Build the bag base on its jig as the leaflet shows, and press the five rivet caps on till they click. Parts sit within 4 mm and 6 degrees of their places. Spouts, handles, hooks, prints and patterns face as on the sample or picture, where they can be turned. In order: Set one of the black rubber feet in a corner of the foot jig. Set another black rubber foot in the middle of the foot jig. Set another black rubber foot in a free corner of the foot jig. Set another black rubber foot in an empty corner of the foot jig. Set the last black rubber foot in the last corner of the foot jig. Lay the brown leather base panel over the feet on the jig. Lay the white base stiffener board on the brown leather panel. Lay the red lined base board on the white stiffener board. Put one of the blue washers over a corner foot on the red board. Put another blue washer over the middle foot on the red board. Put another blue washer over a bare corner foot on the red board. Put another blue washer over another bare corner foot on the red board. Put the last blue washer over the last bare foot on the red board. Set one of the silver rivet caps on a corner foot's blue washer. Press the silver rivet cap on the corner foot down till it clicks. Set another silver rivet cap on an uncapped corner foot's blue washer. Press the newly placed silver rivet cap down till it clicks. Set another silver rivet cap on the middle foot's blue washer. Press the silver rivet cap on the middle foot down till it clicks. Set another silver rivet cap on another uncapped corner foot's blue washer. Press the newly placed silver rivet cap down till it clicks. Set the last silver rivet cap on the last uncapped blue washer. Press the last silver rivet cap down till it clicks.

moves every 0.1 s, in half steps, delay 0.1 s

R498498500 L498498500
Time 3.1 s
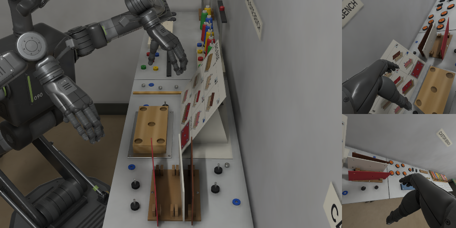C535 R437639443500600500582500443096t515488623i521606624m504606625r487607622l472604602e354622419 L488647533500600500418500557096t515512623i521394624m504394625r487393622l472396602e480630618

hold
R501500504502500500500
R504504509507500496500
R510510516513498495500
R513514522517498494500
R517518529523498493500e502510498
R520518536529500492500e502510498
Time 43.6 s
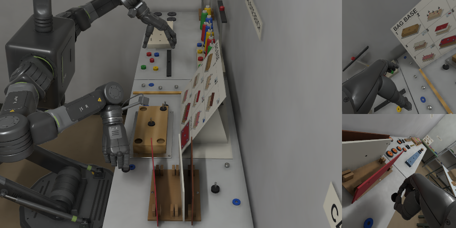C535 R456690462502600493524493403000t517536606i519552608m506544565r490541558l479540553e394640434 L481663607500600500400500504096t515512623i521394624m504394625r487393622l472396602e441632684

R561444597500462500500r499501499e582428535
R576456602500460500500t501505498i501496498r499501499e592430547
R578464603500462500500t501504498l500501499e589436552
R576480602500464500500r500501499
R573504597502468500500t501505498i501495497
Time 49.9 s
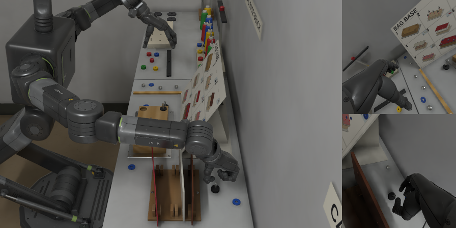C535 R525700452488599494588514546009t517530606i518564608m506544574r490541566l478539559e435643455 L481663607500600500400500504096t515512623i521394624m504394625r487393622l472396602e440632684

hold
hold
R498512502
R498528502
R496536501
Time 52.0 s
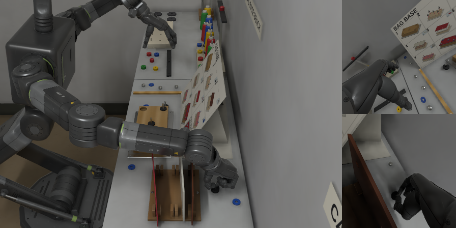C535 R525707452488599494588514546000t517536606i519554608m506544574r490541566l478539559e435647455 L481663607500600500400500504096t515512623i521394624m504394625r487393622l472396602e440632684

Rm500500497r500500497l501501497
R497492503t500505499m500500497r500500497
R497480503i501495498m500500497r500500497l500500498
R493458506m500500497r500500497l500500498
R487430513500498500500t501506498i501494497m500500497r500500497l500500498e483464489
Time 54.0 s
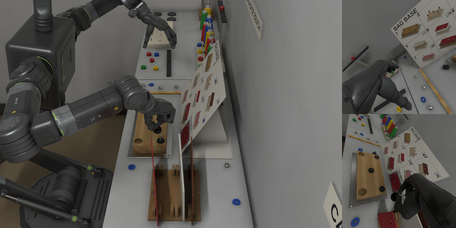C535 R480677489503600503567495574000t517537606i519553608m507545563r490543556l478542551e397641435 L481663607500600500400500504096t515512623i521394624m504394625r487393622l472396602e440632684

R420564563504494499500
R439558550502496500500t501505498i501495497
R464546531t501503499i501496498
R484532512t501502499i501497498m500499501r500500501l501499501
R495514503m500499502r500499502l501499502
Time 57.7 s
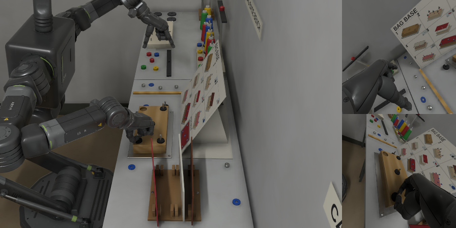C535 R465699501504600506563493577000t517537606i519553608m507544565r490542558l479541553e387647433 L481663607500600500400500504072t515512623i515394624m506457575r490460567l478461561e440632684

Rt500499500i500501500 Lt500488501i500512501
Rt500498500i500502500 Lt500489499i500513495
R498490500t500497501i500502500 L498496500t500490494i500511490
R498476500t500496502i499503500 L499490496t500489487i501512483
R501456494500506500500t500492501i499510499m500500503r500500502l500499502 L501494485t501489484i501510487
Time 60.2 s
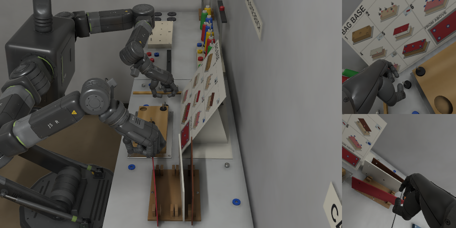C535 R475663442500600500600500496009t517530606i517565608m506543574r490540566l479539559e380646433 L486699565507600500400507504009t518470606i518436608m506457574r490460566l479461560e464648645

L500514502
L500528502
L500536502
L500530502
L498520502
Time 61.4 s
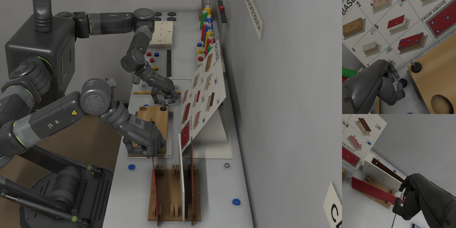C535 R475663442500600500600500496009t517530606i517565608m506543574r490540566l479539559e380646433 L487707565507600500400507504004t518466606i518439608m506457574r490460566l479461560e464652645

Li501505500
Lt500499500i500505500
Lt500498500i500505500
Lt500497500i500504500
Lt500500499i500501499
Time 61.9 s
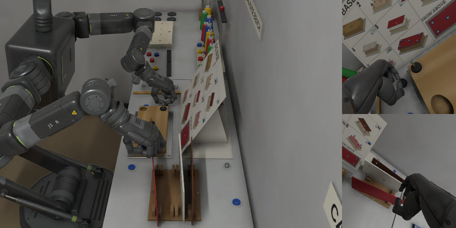C535 R475663442500600500600500496009t517530606i517565608m506543574r490540566l479539559e380646433 L487707565507600500400507504000t518464606i519446609m506457574r490460566l479461560e464652645

Lt500498498i501503497m500499498r500500498l500500498
Lt500495497i501505496m500500497r500500497
Lt501495497m500500497r500500497l501500497
L496492501t501494498i501505498m500500497r500500497
L492478502m500500497r500500497l501499498
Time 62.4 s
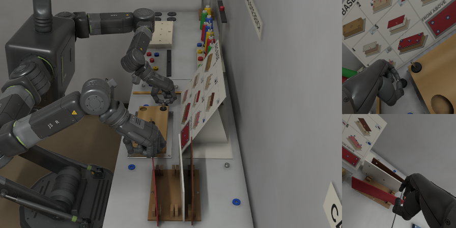C535 R475663442500600500600500496009t517530606i517565608m506543574r490540566l479539559e380646433 L487707565507600500400507504000t518464605i519447607m507457571r490460563l479461557e464652645

L476462501m500500497r500500497l500500498
L453448502i501506497m500500497r500500497l500500498e503468493
L436442488m500500497l500500498e506464472
L426440463m500500497r500499497l500499498e510460443
L432450441e510448416
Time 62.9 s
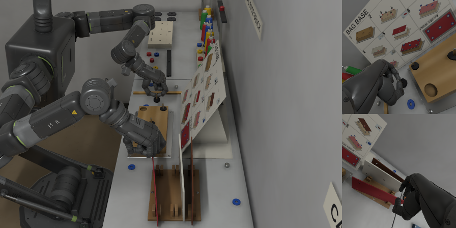C535 R475663442500600500600500496009t517530606i517565608m506543574r490540566l479539559e380646433 L477696563508600500400508504000t518463606i519447608m507456566r490460559l479460554e465647643

L443464429m500500497l500499498e505444405
L462486439e501454420
L480508464m500499498r499499499e497472449
L493518489
L498510500
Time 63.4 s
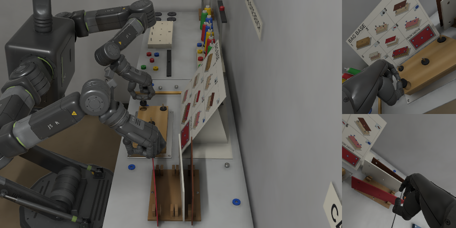C535 R475663441500600500600500496009t517530606i517565608m506543574r490540566l479539559e380646433 L467692549508600500400508504000t518463606i519447608m507456563r490459557l478459552e466636625

Lm500499500r500498499l500499499
hold
hold
L498508500
L497516503
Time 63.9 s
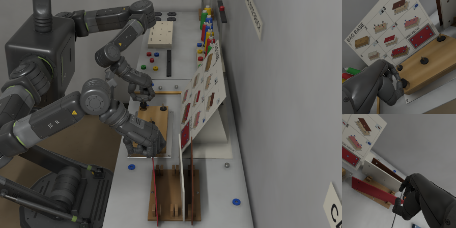C535 R475663442500600500600500496009t517530606i517565608m506543574r490540566l479539559e380646433 L467693549507600500400507504000t518463606i519447608m507455563r490457556l478458551e466636624

L497520503
L498516502
L498514500
L498512502
hold
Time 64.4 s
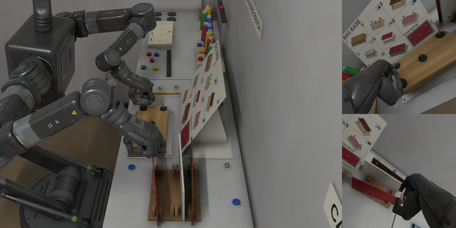C535 R475663442500600500600500496009t517530606i517565608m506543574r490540566l479539559e380646433 L466698549507600500400507504000t518463606i519447608m507455563r490457556l478458551e466639624

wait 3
L498500502t501496498i501504498
Lt500499499i500501499
Lt500501500i500499500
L498496500t500501500
L498482500t500502500i500498500
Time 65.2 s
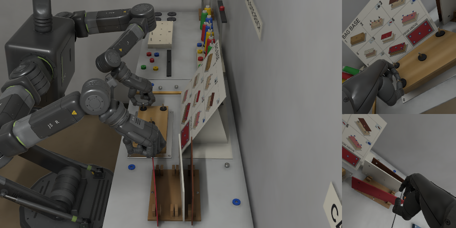C535 R475663442500600500600500496009t517530606i517565608m506543574r490540566l479539559e380646433 L467699549507600500400507504000t518464606i519446608m507455563r490457556l478458551e466640624

L498466502t500503500i500498500
L498444502t500506501i499493500m500501502r500501501l500501501e497466503
L498432502i499491500m500501505r500500503l501503503e495460503
L498438502t500502500i499493500m500500506r500501505l500501504e492458502
L498456502m500500506r500503505l501502504e492462500
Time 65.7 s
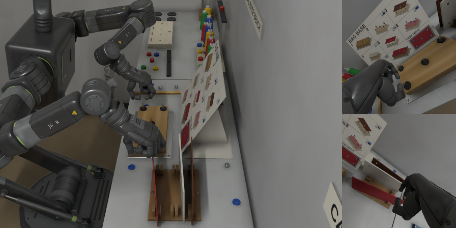C535 R475663442500600500600500496009t517530606i517565608m506543574r490540566l479539559e380646433 L466689549507600500400507504008t517470607i519439608m507456565r490457557l478459552e465634624

L498478500i499499500m500500506r500502505l501501505e495476497
Lm500501505r500500503e497486495
L500498502r500500503
Ll500500502
hold
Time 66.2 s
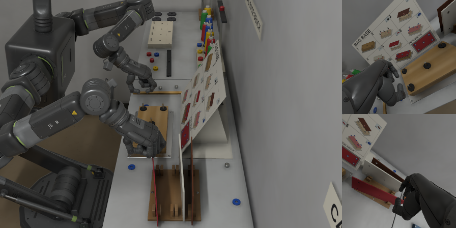C535 R475663442500600500600500496009t517530606i517565608m506543574r490540566l479539559e380646433 L467684549507600500400507504009t518470606i518436608m507456574r490459564l479461558e464628625

Lr500500501
hold
R498498500 L498500502
R498500502e494492499 Le499500496
R498500502e492484500 Le495494497
Re488476501 Le493488497
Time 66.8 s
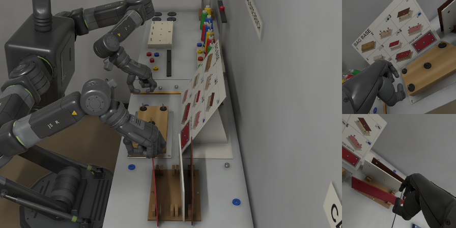C535 R475664442500600500600500496009t517530606i517565608m506543574r490540566l479539559e379644433 L467684549507600500400507504009t518470606i518436608m507457574r490459566l479461560e464628625

Re488472501 Le493486495
Re486468501 L498500502e491482496
Re486462501 L498502500e491478496
Re486458501 Le489476494
Re486456501 Le489476494
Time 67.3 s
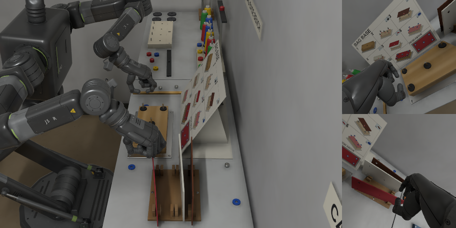C535 R475664442500600500600500496009t517530606i517565608m506543574r490540566l479539559e377638433 L467684549507600500400507504009t518470606i518436608m507457574r490459566l479461560e462624625

Re488456501 Le489476496
Re488456501 Le489476496
Re490456500 Le490478494
Re492456500 L498498502e490478494
Re492456500 Le490478494
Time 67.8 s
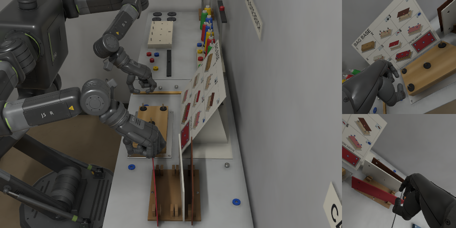C535 R475664442500600500600500496009t517530606i517565608m506543574r490540566l479539559e374626433 L467684549507600500400507504009t518470606i518436608m507457574r490459566l479461560e459618624

R498496502e494458501 Le492478493
Re496462501 L498498502e492480493
Re498468500 Le494484493
Re498474500 Le494488493
Re498480500 L498496502e497490495
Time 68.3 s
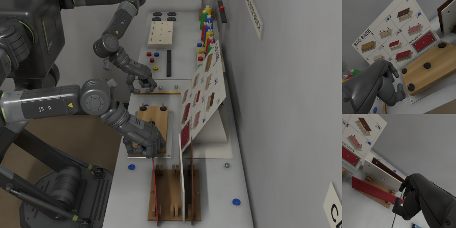C535 R475664442500600500600500496009t517530606i517565608m506543574r490540566l479539559e373616433 L466684549507600500400507504009t518470606i518436608m507457574r490459566l479461560e457613623

R498494502 Le497494497
hold
hold
hold
hold
hold
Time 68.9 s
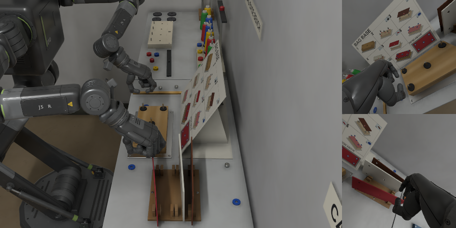C535 R475663442500600500600500496009t517530606i517565608m506543574r490540566l479539559e373613433 L466684549507600500400507504009t518470606i518436608m507457574r490459566l479461560e457611623

Rt501499502i500501503m500500502
Rt501492510i499510511m499501512
Rt500477517i501524516m498516536
Rt499467515i504534512m498547547
Rt498469506i504528504m499558535
Rt499481500i506515499m502540513
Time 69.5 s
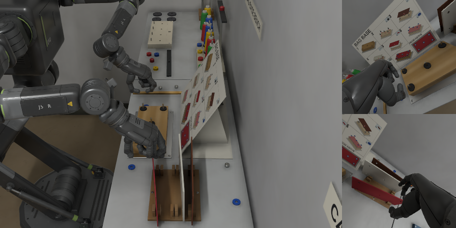C535 R475663442500600500600500496068t517502625i519597626m504572620r490540566l479539559e373613433 L466684549507600500400507504009t518470606i518436608m507457574r490459566l479461560e457611623

Rt498491499i504505499m502522501
Rt499496499
hold
Rt500503501i500496501m501499500
R500494502t500508502i500490501m500493500 L499490506
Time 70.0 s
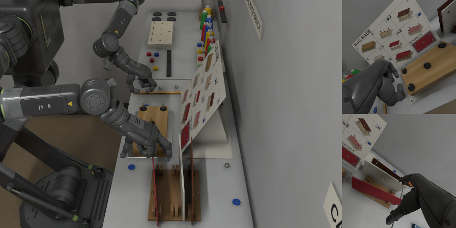C535 R475663442500600500600500496096t515488623i524606624m506606625r490540566l479539559e373613433 L466684549507600500400507504009t518470606i518436608m507457574r490459566l479461560e457611623

R502488502t500513501i500486501m500488500 L501478514
R511486506t500512500i500488500m500488500 L502468538
R525492509500500502500t500510500i500489500m500488500 L505464567e496468566
R540502514499500506500t500510500i500489500m500488500 L509462594499500504500e489462597
R553510515500500508500t500512500i500488500m500488500 L510462610499500506500e481462615
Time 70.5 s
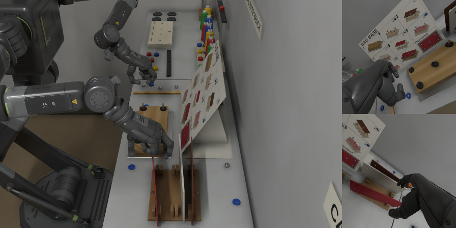C535 R478662442499600500600501496068t515505625i524586626m506589625r490540566l479539559e376612434 L467677558507600500400507504009t518470606i518436608m507457574r490459566l479461560e456607631

R561516517500500510500t500510500i500488500m500488500e579496513 L510464619501500506500e470468621
R567520516499500515500t500510500i500488500m500488500 L510464621501500506500e455472629
R571516517499500515500t500509500i500487500m500488500 L512456620499500506500e439470632
R567528518499500515500t500510500i500489500m500488500 L509466623e429480622
R563522517501500512500t500511500i500494500m500494500 L506468609501500504500
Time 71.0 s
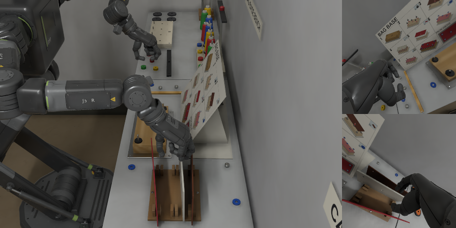C535 R494667446487599501599513496033t515521625i524567626m506570626r490540566l479539559e397610438 L470668588502600499400502504009t518470606i518436608m507457574r490459566l479461560e447599663

R556516514500498508500t500510500i500497500m500494500 L505470595
R545516510499500506500t500503499i500497499m500497499 L503480569
R535512509498500502500t500500499i500499500m500499500 L503486542
R524508507t500501500m500499500 L500492520
R515504505t500502500
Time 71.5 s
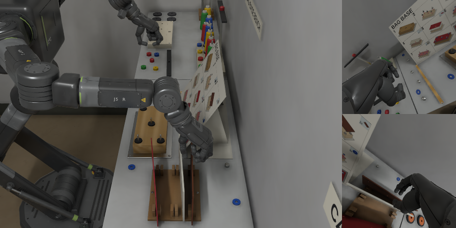C535 R507672449480598501598520497018t515529624i524561625m506563625r490540566l479539559e414611446 L472663607501600500400501504009t518470606i518436608m507457574r490459566l479461560e432598684

R507500503
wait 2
R498496500 L498498502
hold
R498500500
R496508501
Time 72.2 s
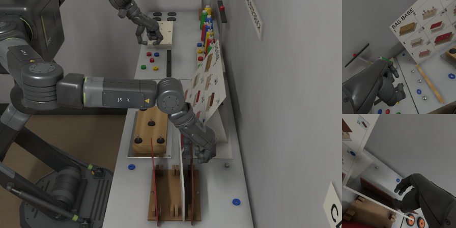C535 R509673449481598500598519497016t515531624i524562626m506562625r490540566l479539559e416611448 L472663607501600500400501504009t518470606i518436608m507457574r490459566l479461560e431598685

R494518501
R492526502
R492528502
R494524501
R494518501
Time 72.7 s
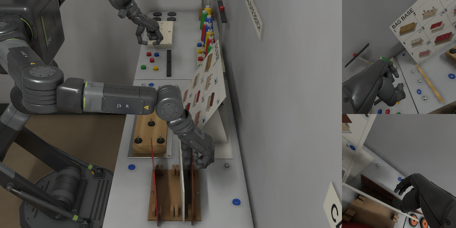C535 R508679449481598500598519497016t515531624i524562626m506562625r490540566l479539559e416613447 L472663607501600500400501504009t518470606i518436608m507457574r490459566l479461560e431598685

R495510503
hold
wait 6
R498496502t500503500i500495500m500496500
Rt500504500i500494500m500495500
Rt499504500i500494500m500495500
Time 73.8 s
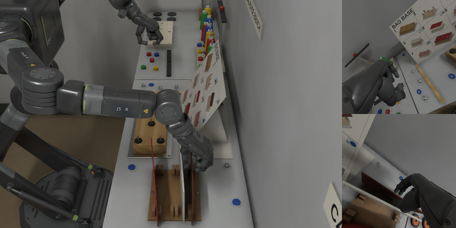C535 R507681449481598500598519497014t516532624i524561626m506561625r490540566l479539559e416615447 L472663607501600500400501504009t518470606i518436608m507457574r490459566l479461560e431598685

Rt499504500i500493500m500495500
Rt500504500i500494499m500495499
Rt500504500m500495500
Rt500502499i499497499m500499499
Rt501510496i498494498m500497498r500500498l500500499
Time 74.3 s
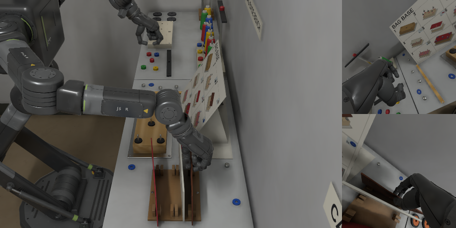C535 R507681449481598500598519497001t515536625i525552626m506553626r490540566l479539559e416614447 L472663607501600500400501504009t518470606i518436608m507457574r490459566l479461560e431598685

Rt502518493i497490496m500493496r500500497l500500497
Rt503520492i497489495m499491495
R498494500i497488495r500500497l501500497
R498488500i497489496r500500497
R498476502l501501498
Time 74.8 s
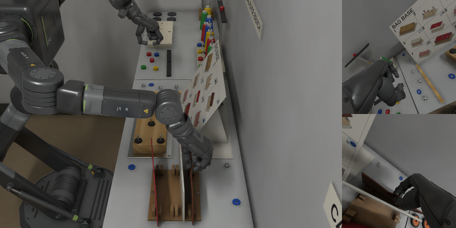C535 R507681449481598500598519497000t515538624i524551625m506552624r490540562l479539556e416614447 L472663607501600500400501504009t518470606i518436608m507457574r490459566l479461560e431598685

R497460503r500500497l500500498
R497448503
R498442500t502519492r500501497l500500498
R498438502e500476500
R498440500e502470502
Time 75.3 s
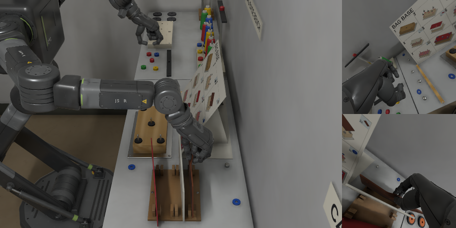C535 R507671449481598500598519497000t515538624i524551626m505552624r491540558l479540553e415611446 L472663607501600500400501504009t518470606i518436608m507457574r490459566l479461560e431598685

R498440502500500502500r499501499l500501499e503476503
R498442502e501482504
R495446503e498484500
R486444501r500501499l500501499e489480496
R468448505499500496500
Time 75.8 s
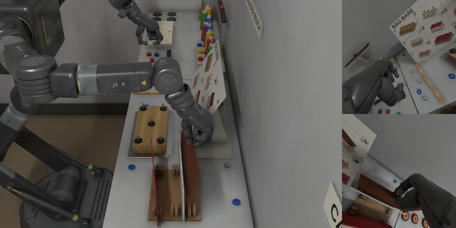C535 R507657449480598501598520497000t514539623i524551626m505553624r490542557l478541552e414606447 L472663607501600500400501504009t518470606i518436608m507457574r490459566l479461560e431598685

R444450515498500482500
R424454527499500467500
R421474548498500455500
R430496571498500447500
R443512584500500445500
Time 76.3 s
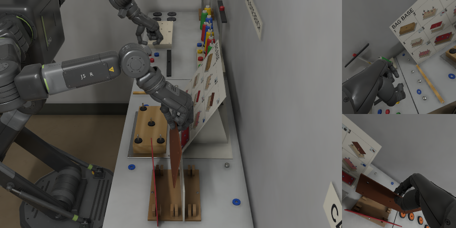C535 R492647455505600498600495496000t514539623i524551626m505553625r490542556l478542551e388608435 L472663607501600500400501504009t518470606i518436608m507457574r490459566l479461560e431598685

R451518583500500445500
R461520574499500451500
R467518565498498455500
R471516556499498459500
R472516551500500461500
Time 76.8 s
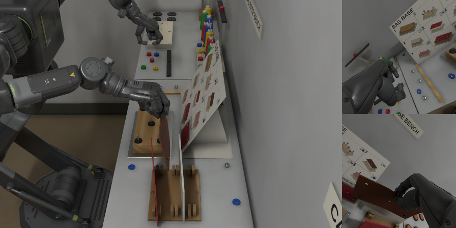C535 R484651472544590497590456496000t514539623i524551626m505553625r490542556l478542551e373613433 L472663607501600500400501504009t518470606i518436608m507457574r490459566l479461560e431598685

R476514548499500459500
R476514548499500459500
R475516553498500455500
R474518559497500451500t503518493i496488495m500491495r500501500
R472520566498498447500e587528513
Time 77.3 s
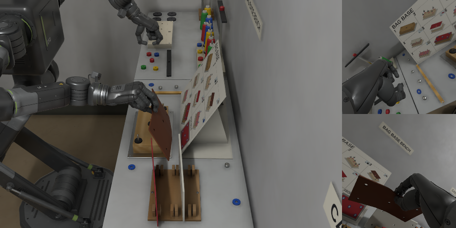C535 R478655486575566496566425497000t514539623i524551626m505553625r490542556l478542551e377617434 L472663607501600500400501504009t518470606i518436608m507457574r490459566l479461560e431598685

R469522572497498441500
R466524579497498439500
R463528582497498439500e610600553
R462532586499500439500e584624565
R461538591499500439500e558640577
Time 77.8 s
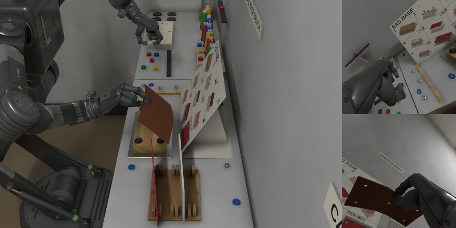C535 R471660503596527496527404499000t514539623i524551626m506553625r490543556l478542551e399630440 L472663607501600500400501504009t518470606i518436608m507457574r490459566l479461560e431598685

R461550591498500445500e531642585
R463568582498502455500e503634585
R471578564499502469500e478614577
R484576536e463582553
R493564514498500500500e459554530
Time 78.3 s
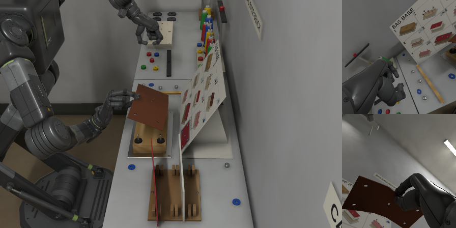C535 R461675524598483495483401500000t514539623i524551626m506553625r490543556l478542551e403667463 L472663607501600500400501504009t518470606i518436608m507457574r490459566l479461560e431598685

R498552502500498508500e462534515
R500542498500498510500e467526507
R500536498500500510500e469520507
R500532500500500508500e471518508
R500524500499500506500e477514507
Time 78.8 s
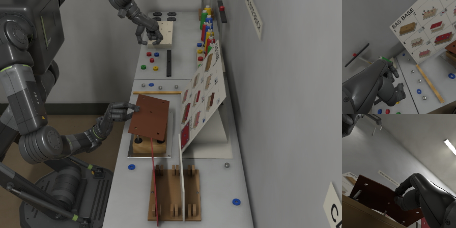C535 R461687525599488496488401500000t514539623i524551626m506553625r490543556l478542551e396673466 L472663607501600500400501504009t518470606i518436608m507457574r490459566l479461560e431598685

R500516500e485510505
hold
hold
hold
hold
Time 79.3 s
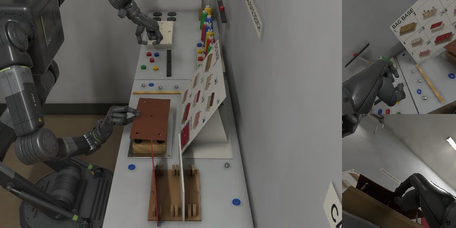C535 R461691525600491496491400500000t514539623i524551626m506553625r490543556l478542551e392675467 L472663607501600500400501504009t518470606i518436608m507457574r490459566l479461560e431598685

hold
R500500498
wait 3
R500498498500498500500
R500498498500496500500
R497498497500496500500
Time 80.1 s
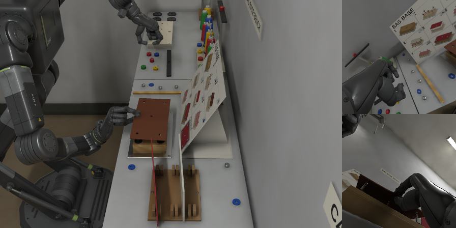C535 R461691525600491497491400500000t514539623i524551626m506553625r490543556l478542551e392675467 L472663607501600500400501504009t518470606i518436608m507457574r490459566l479461560e431598685

R498500498500496500500
R498502498501496506500
R500504500501498512500
R500506500500500516500
R500508500500500518500
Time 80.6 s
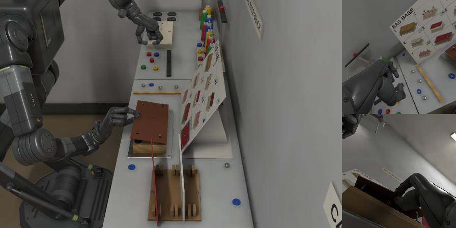C535 R461692525600497499497400500000t514539623i524551626m506553625r490543556l478542551e392674465 L472663607501600500400501504009t518470606i518436608m507457574r490459566l479461560e431598685

R500508500502500518500
R500506500502500516500
R500506500500500516500
R500506498500500516500
R500504500
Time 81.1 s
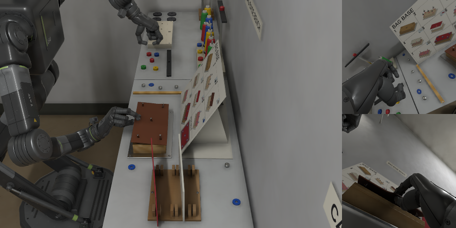C535 R461695525599513499513401499000t514539623i524551626m506553625r490543556l478542551e390672461 L472663607501600500400501504009t518470606i518436608m507457574r490459566l479461560e431598685

hold
hold
hold
R498500500499500506500t502509497i499494498m499495498
R494498499501500514500t501500500i500499500m500499500
R494496499501500522500t500499500i500501500m500501500
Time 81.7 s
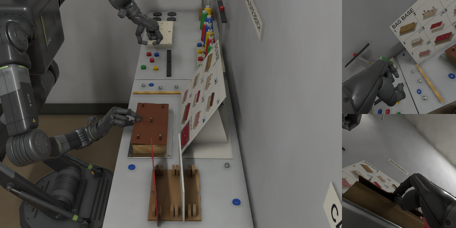C535 R461695525598518499518402499000t515538624i524552626m506553625r490543556l478542551e389671461 L472663607501600500400501504009t518470606i518436608m507457574r490459566l479461560e431598685

R496492499499500525500t500499500i499501500m500502500
R494492499499500523500t500499500i500505501m500503500
R490492500500500518500t500499499i500504500m500503500
R486496501501500512500t500493499i500514499m500508500r500498503l500499503
R486500501500500508500t500492500i501515499r500497504
